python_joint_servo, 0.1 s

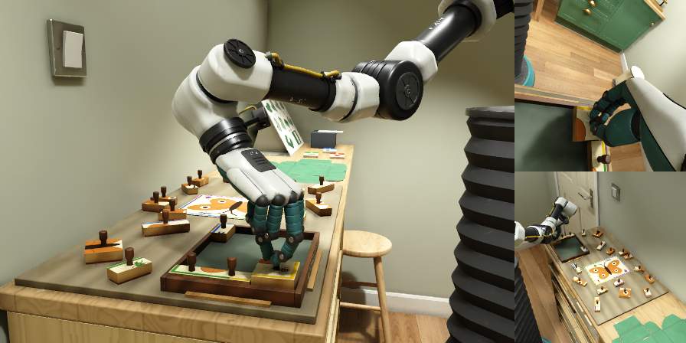R joints 50 3 50 42 -107 -97, 551 -155 67, 0 4 -100, -24 97 4, 2, tips 15 38 124, 24 56 125, 6 56 125, -10 43 56, -22 42 51. Torso joints 436. Base. Camera 900 265 277, -59 -78 -19, -80 60 1
arm.servo_j([0.867, 0.055, 0.873, 0.731, -1.873, -1.686])
arm.gripper.move(0.002)
arm.move_thumb(0.015, 0.038, 0.124)
arm.move_index(0.024, 0.056, 0.125)
arm.move_middle(0.006, 0.056, 0.125)
arm.move_ring(-0.010, 0.043, 0.056)
arm.move_little(-0.022, 0.042, 0.051)
torso.move(0.436)
base.move(0.000, 0.000, 0.000)

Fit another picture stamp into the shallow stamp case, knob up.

arm.servo_j([0.872, 0.047, 0.849, 0.722, -1.855, -1.697])
arm.gripper.move(0.000)
arm.move_thumb(0.016, 0.048, 0.120)
arm.move_index(0.022, 0.050, 0.123)
arm.move_middle(0.006, 0.052, 0.123)
arm.move_ring(-0.011, 0.043, 0.055)
arm.move_little(-0.022, 0.042, 0.050)
